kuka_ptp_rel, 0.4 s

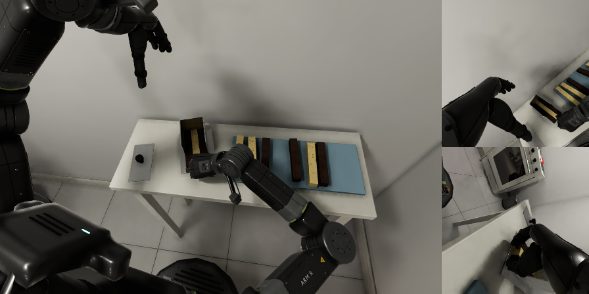R joints 71 37 -59 114 85 -65 -56, 455 -20 30, 46 21 -86, -41 91 0, 31, tips 15 24 124, 24 70 126, 6 70 125, -10 40 66, -21 39 59. L joints 144 12 -78 65 92 -106 54, 474 36 441, 0 0 -100, -100 0 0, 96, tips 15 12 123, 21 -106 124, 4 -106 125, -13 -107 122, -28 -104 102. Torso joints 205. Base. Camera 115 -240 742, 52 22 -83, 28 -96 -8

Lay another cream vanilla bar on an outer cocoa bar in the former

R: PTP_REL {A1 4.46, A2 4.76, A3 3.15, A4 3.23, A5 3.61, A6 -2.39, A7 5.62}
R: GRIP(29.3)
R: SET_thumb({thumb_x -0.1, thumb_y 1.2, thumb_z 0.0})
R: SET_index({index_x 0.0, index_y -1.0, index_z 0.0})
R: SET_middle({middle_x 0.0, middle_y -1.1, middle_z 0.0})
L: PTP_REL {A1 -0.12, A2 -0.01, A3 -0.04, A4 0.02, A5 -0.03, A6 0.07, A7 0.01}
